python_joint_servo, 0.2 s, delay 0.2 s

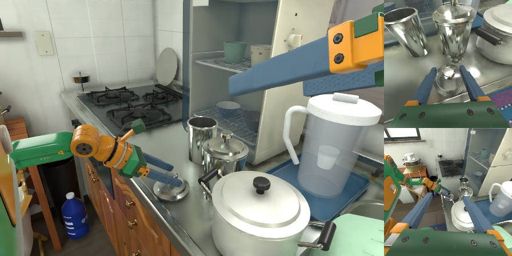R joints 57 66 -20 100 -48 82 -34, 356 -134 1210, 17 90 -40, 97 -23 -10, 80. L joints -12 31 -12 119 -164 44 13, 423 170 898, 79 -21 -58, -25 -97 0, 58. Torso joints 849. Camera 159 -257 1265, 55 72 -42, 80 -59 2
right.servo_j([0.991, 1.157, -0.352, 1.749, -0.839, 1.440, -0.589])
right.gripper.move(0.080)
left.servo_j([-0.214, 0.541, -0.201, 2.084, -2.861, 0.772, 0.233])
left.gripper.move(0.058)
torso.move(0.849)

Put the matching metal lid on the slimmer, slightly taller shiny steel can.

right.servo_j([0.991, 1.156, -0.353, 1.747, -0.839, 1.440, -0.590])
left.servo_j([-0.213, 0.540, -0.202, 2.085, -2.862, 0.776, 0.233])
left.gripper.move(0.008)
